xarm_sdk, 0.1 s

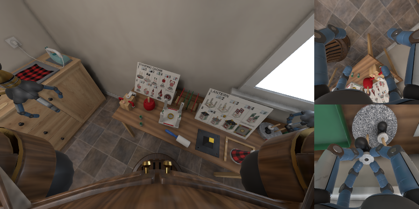R 382 -967 164, 13 -10 -99, 96 25 10, 30, tips 0 -25 177, 25 -1 178, 0 25 179, -25 -2 179. L 440 647 343, 0 0 -100, 45 89 0, 130, tips 0 75 179, 74 0 179, 0 -74 179, -75 0 179. Base. Head 0 57. Camera 103 -1 869, 54 0 -84, 0 -100 0
right.set_servo_cartesian([382.0, -966.5, 163.9, 174.4, 7.5, 104.0])
right.set_gripper_position(131)
right.move_thumb(0.0, -24.6, 176.5)
right.move_index(25.1, -1.2, 178.2)
right.move_middle(-0.1, 25.1, 179.2)
right.move_ring(-25.2, -1.7, 178.5)
left.set_servo_cartesian([440.3, 646.9, 343.2, 180.0, 0.1, 153.2])
left.set_gripper_position(564)
left.move_thumb(0.0, 74.9, 179.0)
left.move_index(74.4, 0.0, 179.0)
left.move_middle(0.0, -74.4, 179.0)
left.move_ring(-74.5, 0.0, 178.9)
base.move(0.0, 0.0, 0.0)
head.move(-0.1, 56.9)

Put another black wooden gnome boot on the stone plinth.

right.set_servo_cartesian([382.4, -966.6, 162.7, 174.4, 7.6, 104.0])
right.set_gripper_position(64)
right.move_thumb(0.0, -19.4, 174.4)
right.move_index(18.9, -1.5, 176.0)
right.move_middle(-1.8, 17.0, 175.9)
right.move_ring(-16.0, -1.9, 174.3)
left.set_servo_cartesian([440.0, 647.0, 343.2, 180.0, 0.1, 153.2])
left.set_gripper_position(567)
left.move_thumb(0.0, 75.1, 178.3)
left.move_index(74.7, 0.0, 179.0)
left.move_middle(0.0, -74.7, 179.1)
left.move_ring(-75.1, 0.0, 178.7)
base.move(0.1, 0.0, 0.0)
